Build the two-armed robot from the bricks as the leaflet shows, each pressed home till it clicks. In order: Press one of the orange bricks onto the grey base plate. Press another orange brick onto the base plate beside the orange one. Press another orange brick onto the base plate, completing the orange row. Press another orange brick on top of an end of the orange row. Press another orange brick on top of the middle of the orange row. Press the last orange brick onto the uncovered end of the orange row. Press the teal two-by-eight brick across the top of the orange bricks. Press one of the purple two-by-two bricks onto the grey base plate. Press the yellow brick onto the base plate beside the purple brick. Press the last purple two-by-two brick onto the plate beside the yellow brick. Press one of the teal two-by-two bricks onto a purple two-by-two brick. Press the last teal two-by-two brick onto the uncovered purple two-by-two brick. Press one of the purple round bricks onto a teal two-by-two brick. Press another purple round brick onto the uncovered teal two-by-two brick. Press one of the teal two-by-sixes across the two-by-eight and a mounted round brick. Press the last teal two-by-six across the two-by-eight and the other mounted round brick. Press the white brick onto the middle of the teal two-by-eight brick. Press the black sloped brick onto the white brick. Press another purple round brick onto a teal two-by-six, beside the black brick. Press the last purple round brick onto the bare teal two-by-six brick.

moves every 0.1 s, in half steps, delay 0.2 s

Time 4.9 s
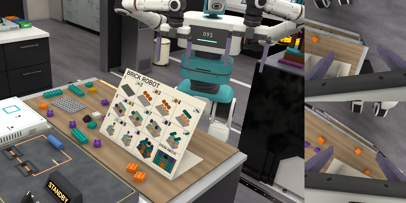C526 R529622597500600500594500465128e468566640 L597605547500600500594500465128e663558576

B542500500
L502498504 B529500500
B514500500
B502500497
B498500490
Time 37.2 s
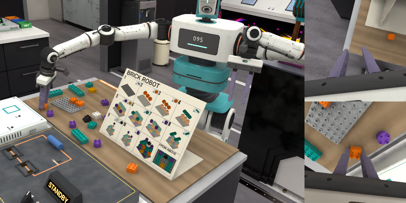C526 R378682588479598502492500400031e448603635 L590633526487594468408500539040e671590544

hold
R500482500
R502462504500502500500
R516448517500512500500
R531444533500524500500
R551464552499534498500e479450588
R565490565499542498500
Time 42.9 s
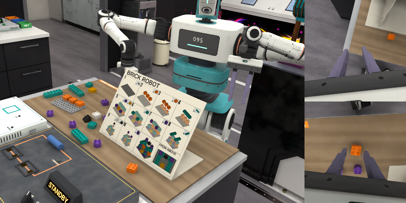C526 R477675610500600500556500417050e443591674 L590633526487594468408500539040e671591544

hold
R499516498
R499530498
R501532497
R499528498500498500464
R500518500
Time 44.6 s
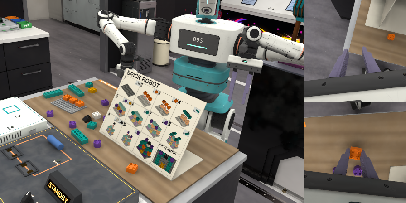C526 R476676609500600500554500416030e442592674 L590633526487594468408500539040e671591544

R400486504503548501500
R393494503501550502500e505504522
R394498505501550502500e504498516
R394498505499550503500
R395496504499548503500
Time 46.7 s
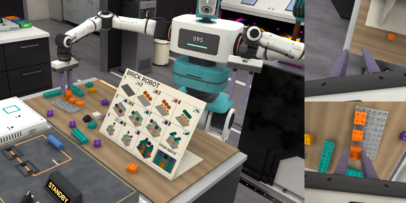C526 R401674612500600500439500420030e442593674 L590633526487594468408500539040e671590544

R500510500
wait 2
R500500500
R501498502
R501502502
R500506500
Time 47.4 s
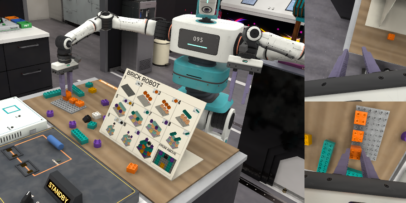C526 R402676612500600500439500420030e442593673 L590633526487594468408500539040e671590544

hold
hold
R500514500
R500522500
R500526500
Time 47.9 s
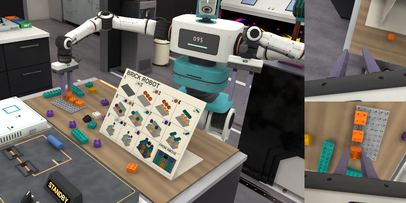C526 R402676612500600500439500420030e442593674 L590633526487594468408500539040e671590544

R500530500
R500532500
hold
L495500498502500499500
hold
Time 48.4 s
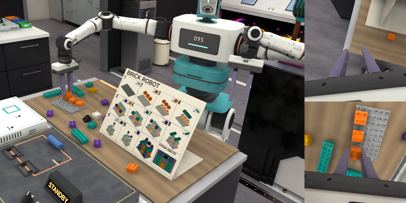C526 R402676612499600500439499421031e442594673 L591633526486594468408500539040e671590544

hold
R500516500 L494500497
R500504500500500500510
R500502500
hold
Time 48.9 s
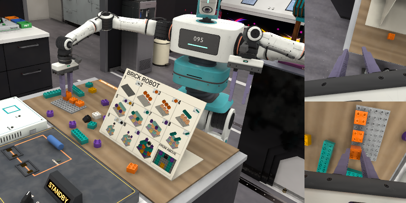C526 R402677612499600500439500421030e442594673 L590633526487594469408500539040e671590544

hold
R500496500
R502476499
R508458498500502500500
R536452494499510498500
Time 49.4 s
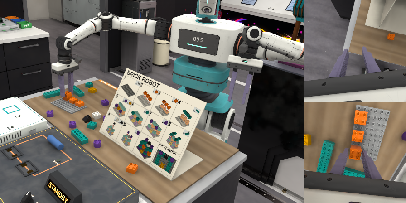C526 R402676612500600500439500421040e442594674 L590633526487594469408500539040e671590544

R567456489496520497510
R590476486495526496500
R603496485496530493500
R607506483493530492500e506500524
R606506482493530492500
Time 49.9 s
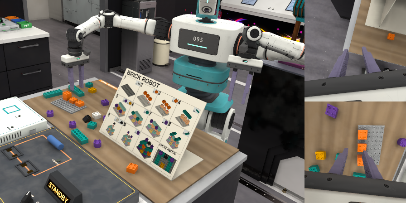C526 R418666610501600497427499431051e443592681 L590633526487594469408500539040e671590544

R607506483494532494500
R606506482493532495500
R604506482493530495500
R604506482493530495500
R606506477493532495500
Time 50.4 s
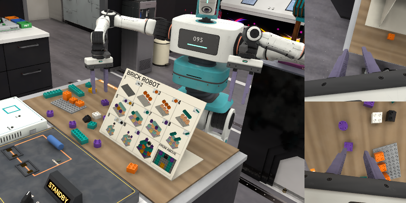C526 R447667605504599490410499456050e445593687 L590633526487594469408500539040e671590544

R604504474493532495500
R600504467491532496500e491478450
R596504459492532498500
R592504451492534498500
R590506443492534498500
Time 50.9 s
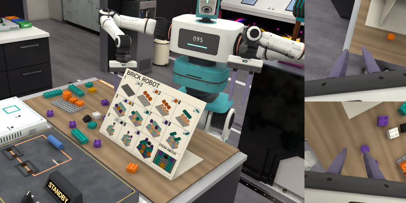C526 R476669598502598482401499484050e443591679 L590633526487594469408500539040e671590544

R584506437490532499500
R579504432490532499500e524482371
R574504426490534499500e537484371
R569504422491532500500e548492374
R567504418491530500500e557500383
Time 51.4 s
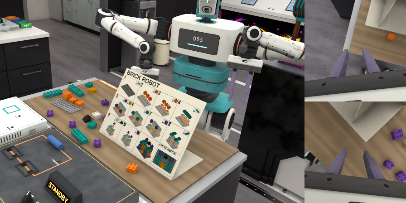C526 R499670580495597474401499516050e445585647 L590633526487594468408500539040e671590544

R565504417492530502500
R566504419492532502500
R566502419492532502500
R564504420492530502500
R564504420493530504500e593510427
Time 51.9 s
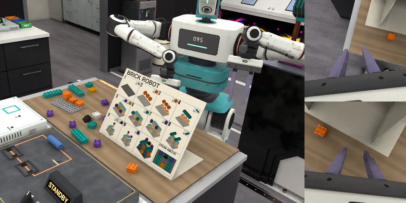C526 R518671558485594471411499545050e463585614 L590633526487594469408500539040e671590544

R562504421491528505500e599510435
R559504425491526505500
R543510445495520503500
R525514466496512502500
R509510484
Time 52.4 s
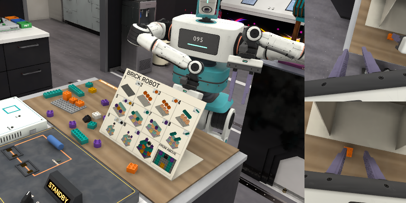C526 R536672537473592471426499567050e489589594 L590633526487594469408500539040e671590544

R502504495497502499500
hold
hold
hold
hold
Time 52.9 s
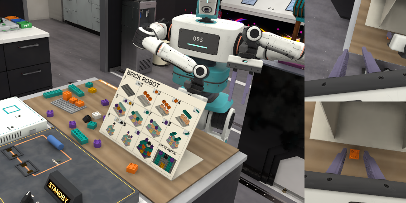C526 R538674534472591471429500571050e496592591 L590633526487594469408500539040e671590544

R499512498
R499526498501498502500
R502532499
R502530499500498500464
R500518500
R500508500
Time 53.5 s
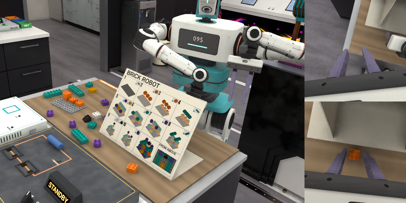C526 R538679533471591471429499570050e497594591 L590633526487594469408500539040e671590544

hold
hold
hold
hold
R500476500
R496454505500502500500
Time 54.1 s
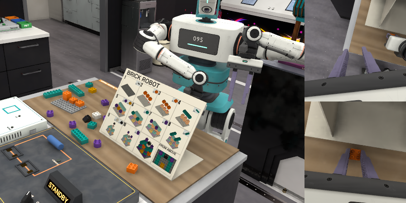C526 R538682533471591471428500570030e497596591 L590633526487594469408500539040e671590544

R477442528500510500500
R456444553500518500500
R439466572500524500500
R432488584502528499500
R428498589503530501500e440482537
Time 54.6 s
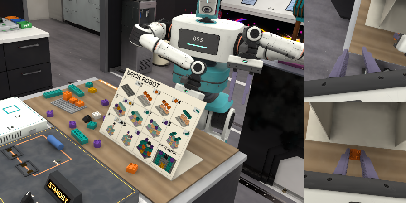C526 R533670539470591472433500574030e490588594 L590633526487594469408500539040e671590544

R428500589503532501500
R428500589503532501500
R426500590503530501500
R425498588501530502500
R424498586501532502500
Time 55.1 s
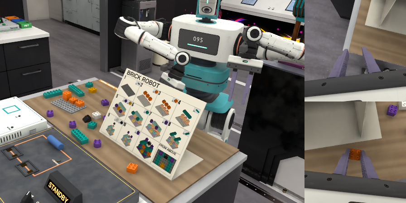C526 R513668563464591482456501590030e472584605 L590633526487594469408500539040e671590544

R421500581503532501500e440490571
R414500576503532501500
R409498567503532501500
R404498558501532502500
R400498547501532502500
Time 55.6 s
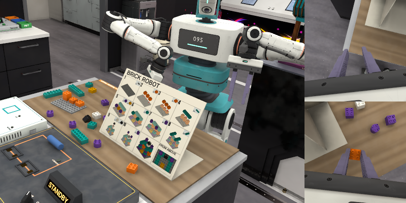C526 R492668586460591493484501599030e455583624 L590633526487594469408500539040e671590544

R397498540501532502500e466504593
R394498530500532500500e478504585
R394498523500530500500e484508572
R393498517501530502500e488512559
R392498515501530502500e494508544
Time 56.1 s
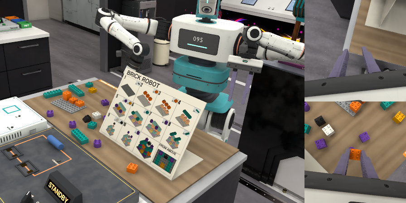C526 R463667598460592506515500599030e444585650 L590633526487594469408500539040e671590544

R392498515501528502500
R393496512499528503500
R393498512499528503500
R395500511499528503500
R405504510499526503500
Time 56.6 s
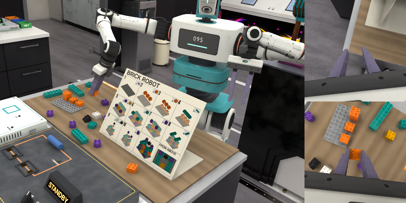C526 R433666603464592517542499591030e442587663 L590633526487594469408500539040e671590544

R422512508499520503500
R454524504501512502500e500504484
R484532500e501504488
R496520497e500504491
R499508498
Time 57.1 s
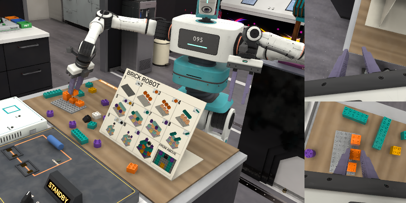C526 R411670606468591525561499579030e442590661 L590633526487594469408500539040e671590544

hold
hold
R500504500
R500510500
R498512501
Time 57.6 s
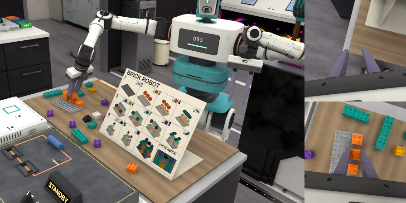C526 R410672606468591525561500579030e442590660 L590633526487594469408500539040e671590544

R500510500
hold
hold
hold
R500500500
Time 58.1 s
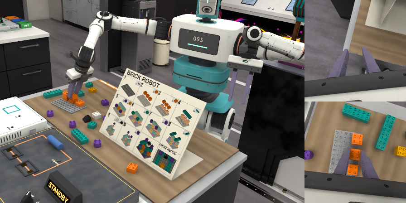C526 R410674606467591525561500579030e442591660 L590633526487594469408500539040e671590544

R502496499
R502500499
R500504500
hold
R499502498
hold
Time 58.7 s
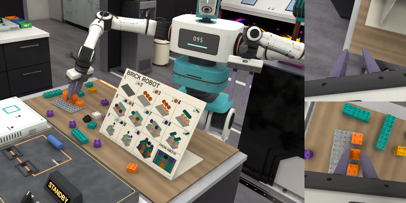C526 R410674606468591525561500579030e442591660 L590633526487594469408500539040e671590544

hold
R498510501
R498518501497500499500
R496524502
R496528502
R496526502499500498500
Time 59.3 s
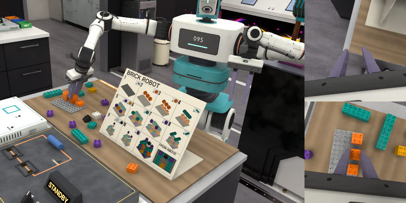C526 R410675606468591525561500579031e442591660 L590633526487594469408500539040e671590544

hold
hold
R498514501
R500504500500500500510
R500502500
hold
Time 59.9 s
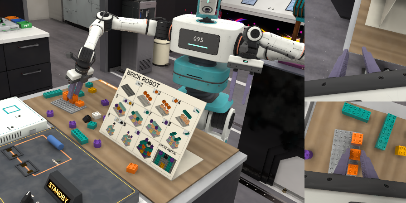C526 R410675606467591525561500579030e442592660 L590633526487594469408500539040e671590544

hold
hold
hold
R500496500 L498500501
R500478500 L487494509
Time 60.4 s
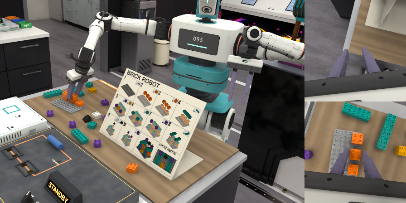C526 R410675606467591525561500579040e442592660 L590633526487594469408500539040e671590544

R501454502 L471484518
R506428506499500498500 L453474530
R508408511498500496500 L442470536
R510402519496500493500e505470538 L451474531
R514408522496500493500 L467482522
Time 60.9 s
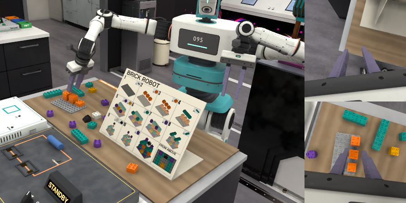C526 R411663607468592524561500579040e442589663 L582628531487594469408500539040e664587540

R515428519497500495500 L483492511
R509450513498500496500
R504474507
hold
hold
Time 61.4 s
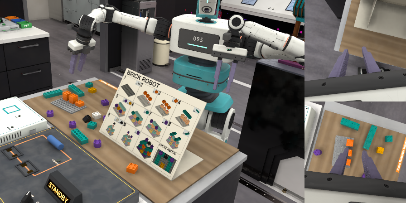C526 R414643611472594520560501580040e443584672 L576625535487594469408500539040e654582535

L500500500
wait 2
B500500497
B500500490
B500500481
R500502500499500498500 B500500471
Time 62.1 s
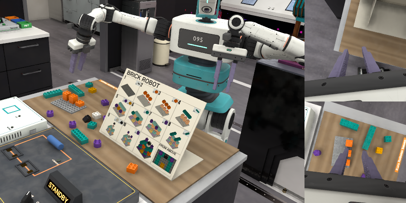C526 R414643613472594521561500579040e443583672 L575625535486594469408500539040e654582535

R499500503 L498500501 B500500461
R499500503500502500500 B500500452
R499500503 L498500501 B500500444
B500500437
B500500432
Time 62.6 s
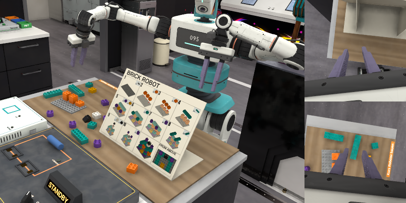C526 R411643637476594525572500569040e448583689 L559625537482594471415500552040e639582526

B500500427
R501500502 B500500424
L498500501 B500500423
B500500423
B500500423
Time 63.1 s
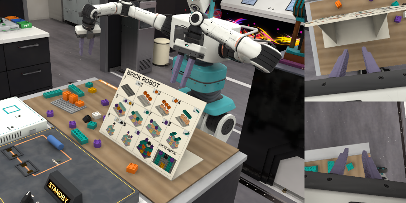C526 R415643684484594530589500546040e464584722 L529625546475594477432500574040e604582514

B500500425
B500500429
B500500435
R499500498 B500500441
B500500448
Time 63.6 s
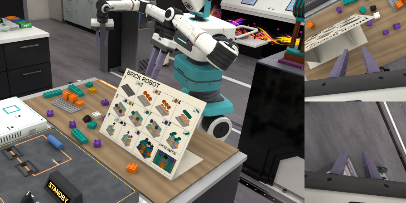C526 R432643729493594533598500519040e491584752 L503625564470594485456500590040e565582512

L501500497 B500500456
B500500465
R499500498 B500500475
B500500485
R498498496 L501500497
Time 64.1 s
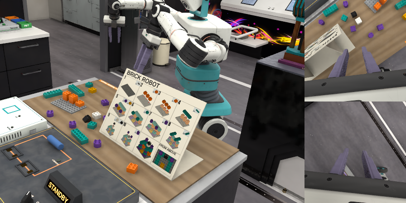C526 R449643752499594534600500502040e513584766 L490625578467594491472500596040e540582517

hold
hold
hold
hold
R500498500 L500498500
R500488500e500488500 L500488500e500488500
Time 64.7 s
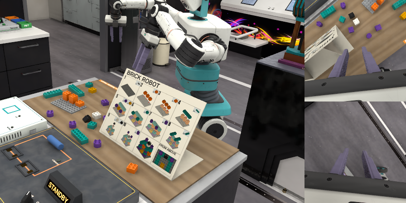C526 R450643754500594534600500500040e515583768 L489625579467594491474500597040e537582518

R500474500e500472500 L500474500e500474500
R500466500e500464500 L500466500e500464500
R500470500e500470500 L500470500e500468500
R500484500e500482500 L500484500e500482500
hold
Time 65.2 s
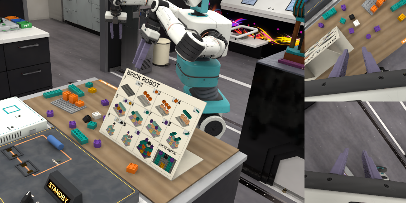C526 R450636754500594534600500500040e516578768 L489619579467594491474500597040e537577518

hold
hold
hold
L500476500500500500510
L498452496
L491436482500504500500e513470502
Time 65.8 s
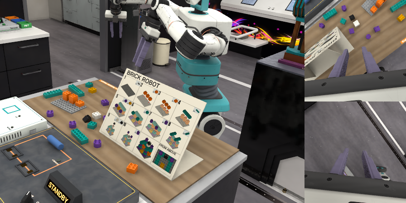C526 R450635754500594534600500500040e516576768 L489618579467594491474500597040e537575518

L480434463499508498500e527470495
L465470439501510497500
L453514421501514497500
L451538413501516497500
L452544415501514497500
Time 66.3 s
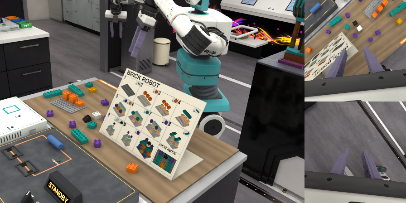C526 R450635754500594534600500500040e516576768 L483605569468595494480500598050e542571517

L454546418499514498500
L457546416499516498500
L462548413499516498500
L472550410499516498500
L485550408499516498500
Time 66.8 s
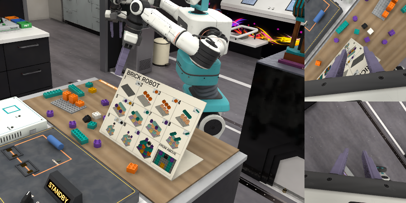C526 R450635754500594534600500500040e516576768 L470618545471596499495499600050e550581511

L495550407499516498500
L507550408498516496500
L517550409498518496500
L529548411499518498500
L540546415497516499500
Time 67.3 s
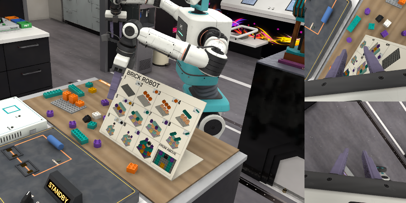C526 R450635754500594534600500500040e516576768 L469632520475597504511499599050e557587509

L548544415496514497500
L548544417498514496500
L549546419498516496500
L550550421498514496500
L545560428498512496500
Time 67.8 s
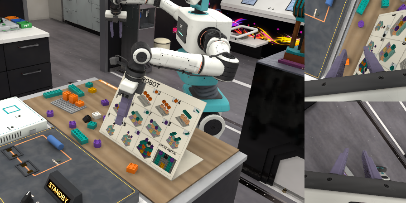C526 R450635754500594534600500500040e516576768 L481645496478597506526500597050e567590507

L537574439499512498500
L527588458499508498500
L518592474497504499500
L507576487
L501552497
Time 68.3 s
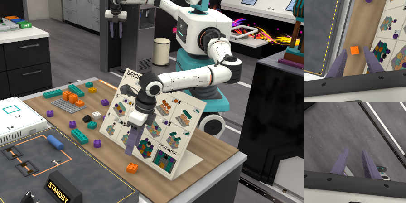C526 R450635754500594534600500500040e516576768 L491665480481598508536499593050e572593507

L500526500500500500500
hold
hold
hold
L498514501
L498528501
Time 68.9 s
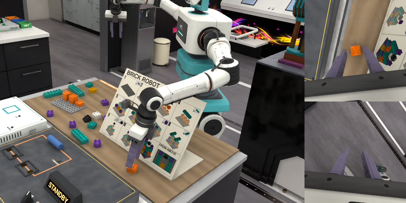C526 R450635754500594534600500500040e516576768 L492675479481598508537500593050e570595507

L498532501
L500528500500500500465
L500518500
L500508500
hold
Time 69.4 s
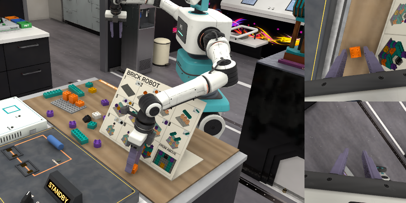C526 R450635754500594534600500500040e516576768 L491681479481598508537500593050e569596507

hold
hold
hold
hold
L500478500
L496454505
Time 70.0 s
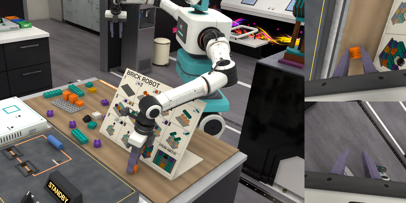C526 R450635754500594534600500500040e516576768 L491682479481598508537500593030e569596507

L478440523500502500500
L459440542500504500500e488486499
L442460561500506500500e469490501
L432480573500506500500e454498504
L428492577500506500500e449502507
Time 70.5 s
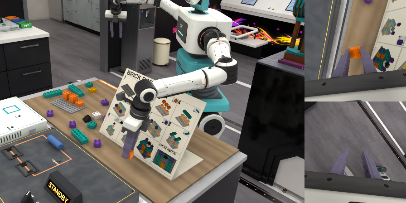C526 R450635754500594534600500500040e516576768 L485669485481598508538500592030e568594507

L426492578500506500500
L426492578501506502500
L428490577501506502500
L431490578501506502500
L433492582500506500500
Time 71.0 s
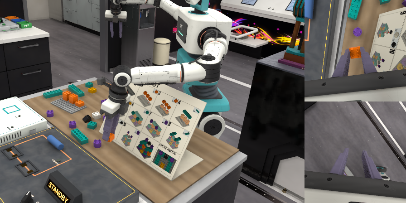C526 R450635754500594534600500500040e516576768 L465666507481598509544500590030e554594509

L435492583500506500500
L439490585500506500500
L444490589501506502500e440490532
L446490590501506502500e440490537
L450490593500506500500
